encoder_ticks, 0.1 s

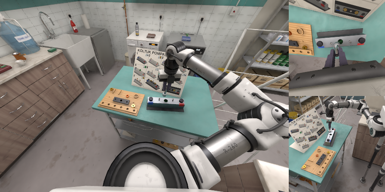R joints 73 99 -77 111 -76 98 36, 669 -121 1049, 0 1 -100, 9 -100 -1, 13. Torso joints 666. Camera 248 1 1455, 66 1 -75, 2 -100 0
2875,3179,1170,3316,1181,3163,2454,13,666

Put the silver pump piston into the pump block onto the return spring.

2899,3157,1143,3333,1151,3146,2438,0,666
